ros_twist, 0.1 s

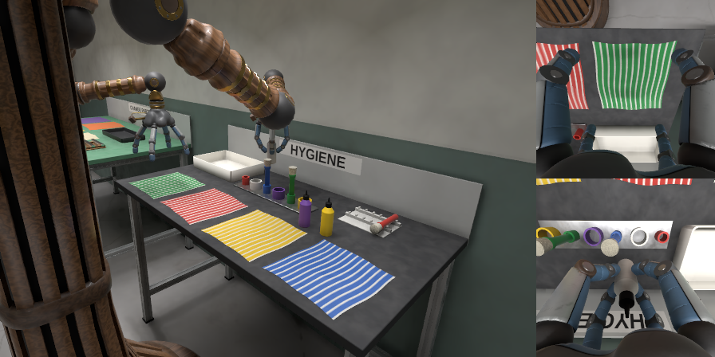R 758 118 188, 0 -1 -100, 71 70 0, 33, tips 0 -27 179, 28 0 180, 0 26 180, -26 0 179. L 420 451 168, 0 0 -100, -71 71 0, 195, tips 0 110 179, 110 0 179, 0 -110 179, -110 0 179. Base. Camera -211 -835 529, 67 67 -33, 71 -70 2

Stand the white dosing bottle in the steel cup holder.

right_twist: {linear: {x: -0.115, y: 0.113, z: -0.065}, angular: {x: 0.00, y: 0.00, z: 0.00}}
right_gripper: {position: 0.019}
right_thumb: {thumb_x: 0.000, thumb_y: 0.000, thumb_z: 0.000}
right_index: {index_x: 0.000, index_y: 0.000, index_z: 0.000}
right_middle: {middle_x: 0.000, middle_y: 0.000, middle_z: 0.000}
right_ring: {ring_x: 0.000, ring_y: 0.000, ring_z: 0.000}
left_twist: {linear: {x: 0.000, y: 0.000, z: 0.000}, angular: {x: 0.00, y: 0.00, z: 0.00}}
left_gripper: {position: 0.195}
left_thumb: {thumb_x: 0.000, thumb_y: 0.000, thumb_z: 0.000}
left_index: {index_x: 0.000, index_y: 0.000, index_z: 0.000}
left_middle: {middle_x: 0.000, middle_y: 0.000, middle_z: 0.000}
left_ring: {ring_x: 0.000, ring_y: 0.000, ring_z: 0.000}
cmd_vel: {linear: {x: 0.000, y: 0.000}, angular: {z: 0.00}}
